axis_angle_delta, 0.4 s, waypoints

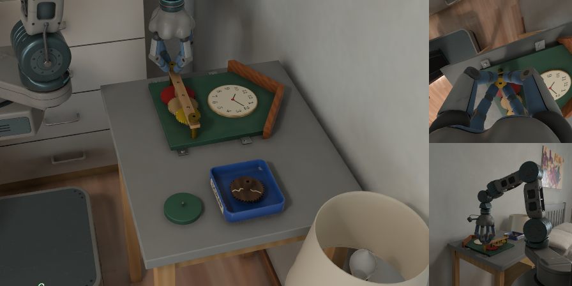R 502 -41 68, 0 -1 -100, 47 -88 0, 19, tips 0 -19 156, 19 0 156, 0 19 157, -19 0 157. Base. Camera 256 -1266 937, 21 71 -67, 97 -25 4

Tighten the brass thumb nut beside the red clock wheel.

position: 0.0 0.0 0.1; rotation: 0.00 0.00 -1.00 19.5; gripper: 0.5; thumb: 0.0 2.1 -1.2; index: -3.2 0.0 -2.1; middle: 0.0 -3.3 -2.2; ring: 3.1 0.0 -2.1
base: 0.0 0.0 0.0
